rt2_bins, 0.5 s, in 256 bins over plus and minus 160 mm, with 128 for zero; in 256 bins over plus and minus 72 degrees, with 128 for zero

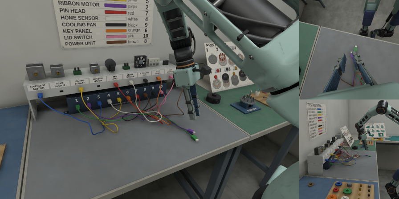R 405 -258 895, -34 -11 -93, -29 96 0, 26. Base. Camera 86 258 1263, 66 -58 -49, -63 -77 6

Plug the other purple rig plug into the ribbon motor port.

0 107 118 98 119 158 124 207 128 128 128
